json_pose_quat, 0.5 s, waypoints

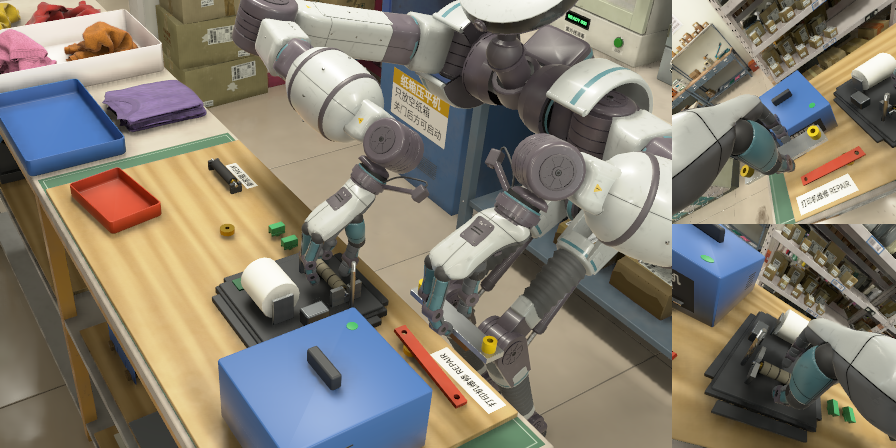R 672 145 912, 4 -1 -100, 99 -10 4, 22, tips 21 28 153, 22 87 155, 8 54 93. L 652 441 1034, 0 0 -100, -100 1 0, 25, tips 21 -35 156, 31 -81 157, 4 -81 157. Base. Camera 1303 1100 1815, -46 -68 -57, -84 54 3
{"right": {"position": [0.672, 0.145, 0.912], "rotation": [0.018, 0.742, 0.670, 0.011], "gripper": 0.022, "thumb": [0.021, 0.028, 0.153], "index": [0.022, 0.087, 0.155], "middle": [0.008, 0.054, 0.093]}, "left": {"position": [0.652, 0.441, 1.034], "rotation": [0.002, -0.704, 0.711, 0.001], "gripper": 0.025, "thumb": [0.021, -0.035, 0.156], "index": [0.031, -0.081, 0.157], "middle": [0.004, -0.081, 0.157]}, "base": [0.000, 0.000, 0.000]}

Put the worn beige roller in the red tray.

{"right": {"position": [0.673, 0.145, 0.912], "rotation": [0.018, 0.742, 0.670, 0.012], "gripper": 0.014, "thumb": [0.021, 0.033, 0.153], "index": [0.023, 0.080, 0.155], "middle": [0.008, 0.053, 0.093]}, "left": {"position": [0.652, 0.441, 1.035], "gripper": 0.011, "thumb": [0.021, -0.073, 0.144], "index": [0.030, -0.064, 0.152], "middle": [0.006, -0.062, 0.149]}}
